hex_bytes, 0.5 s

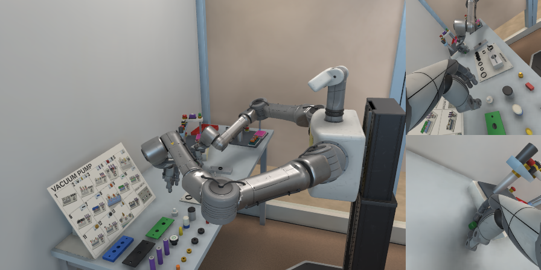R -79 796 1598, -2 100 1, -62 -2 79, 17, tips 16 27 122, 17 74 124, 7 47 80, -11 43 71. L -156 651 1127, 0 100 0, -20 0 -98, 37, tips 14 -24 134, 26 -77 135, 7 -78 135, -11 -43 71. Base. Camera 1583, -2 36 93, 100 5 0

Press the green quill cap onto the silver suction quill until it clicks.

800800800800800800EED80685780080F799801800800800800800800800800800800800800A4F800800800800800800800800800800800800800800800
